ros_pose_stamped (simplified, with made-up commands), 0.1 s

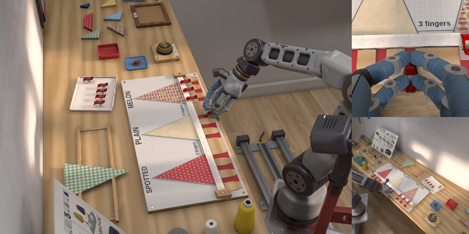R 661 -58 51, 50 30 -82, 52 -85 1, 0, tips 18 -7 146, 18 6 146, -18 9 147, -18 -9 147. Base. Camera 364 1131 1074, 25 -71 -66, -94 -34 1
pose: {position: {x: 0.6613, y: -0.0583, z: 0.0508}, orientation: {x: -0.916, y: -0.261, z: -0.293, w: 0.079}}
gripper: {position: 0.0000}
thumb: {thumb_x: 0.0184, thumb_y: -0.0068, thumb_z: 0.1459}
index: {index_x: 0.0184, index_y: 0.0060, index_z: 0.1464}
middle: {middle_x: -0.0184, middle_y: 0.0086, middle_z: 0.1470}
ring: {ring_x: -0.0184, ring_y: -0.0092, ring_z: 0.1469}
base: {forward: 0.0000, left: 0.0000, turn_left: 0.000}

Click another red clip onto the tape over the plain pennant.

pose: {position: {x: 0.6767, y: -0.0492, z: 0.0494}, orientation: {x: -0.915, y: -0.265, z: -0.293, w: 0.080}}
thumb: {thumb_x: 0.0184, thumb_y: -0.0045, thumb_z: 0.1449}
index: {index_x: 0.0184, index_y: 0.0016, index_z: 0.1447}
middle: {middle_x: -0.0184, middle_y: 0.0025, middle_z: 0.1446}
ring: {ring_x: -0.0184, ring_y: -0.0031, ring_z: 0.1445}
base: {forward: 0.0000, left: 0.0000, turn_left: 0.001}
